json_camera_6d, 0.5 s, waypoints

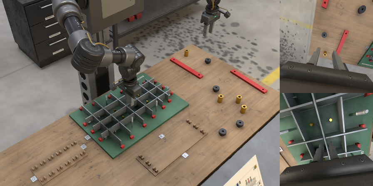R -48 44 1521, -1 74 68, -67 -50 54, 18. L 370 -329 1718, -1 74 68, -71 47 -52, 40. Base. Camera 1124, 1 -74 -68
{"right": {"position": [-0.048, 0.044, 1.521], "rotation": [-0.739, 0.451, -0.501, -0.674, -0.504, 0.540], "gripper": 0.018}, "left": {"position": [0.370, -0.329, 1.718], "rotation": [0.701, 0.488, -0.520, -0.713, 0.469, -0.520], "gripper": 0.040}, "base": [0.000, 0.000, 0.000]}

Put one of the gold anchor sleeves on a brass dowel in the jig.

{"right": {"position": [-0.047, -0.012, 1.470], "rotation": [-0.739, 0.450, -0.502, -0.674, -0.505, 0.539], "gripper": 0.018}, "left": {"position": [0.370, -0.329, 1.718], "rotation": [0.701, 0.488, -0.520, -0.713, 0.469, -0.520], "gripper": 0.040}, "base": [0.000, 0.000, 0.000]}
